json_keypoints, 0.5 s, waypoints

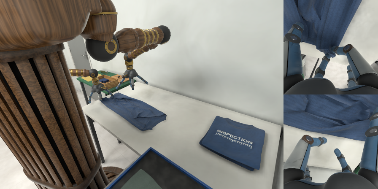R 690 -72 142, 0 0 -100, 85 53 0, 43, tips 0 -31 179, 145 0 159, 0 31 179, -146 0 157. L 595 235 33, 10 2 -99, -82 -56 -9, 0, tips 0 14 177, 116 0 177, -1 -6 179, -116 0 177. Base. Camera -422 -579 694, 83 31 -47, 31 -95 -8
{"right": {"points": [689.8, -72.0, 261.9, 662.9, -89.1, 142.0, 716.2, -55.5, 141.8], "thumb": [0.0, -31.4, 179.2], "index": [144.8, 0.0, 158.7], "middle": [0.3, 31.2, 179.1], "ring": [-146.3, 0.0, 157.2]}, "left": {"points": [582.4, 232.9, 152.1, 586.3, 229.3, 31.8, 603.0, 240.7, 33.7], "thumb": [0.0, 14.4, 177.0], "index": [115.8, 0.0, 177.2], "middle": [-0.7, -5.6, 179.2], "ring": [-115.6, 0.0, 177.1]}, "base": [0.0, 0.0, 0.000]}

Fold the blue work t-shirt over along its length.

{"right": {"points": [722.4, -22.8, 257.1, 696.2, -40.6, 137.1, 749.5, -6.3, 137.1], "thumb": [0.0, -31.5, 179.2], "index": [146.7, 0.0, 157.4], "middle": [0.3, 31.6, 179.3], "ring": [-146.4, 0.0, 157.2]}, "left": {"points": [554.5, 231.7, 154.6, 584.5, 232.5, 38.0, 601.7, 240.5, 44.2], "thumb": [0.0, -5.6, 163.7], "index": [116.3, 0.0, 177.1], "middle": [0.4, 28.3, 152.3], "ring": [-116.1, 0.0, 176.4]}}
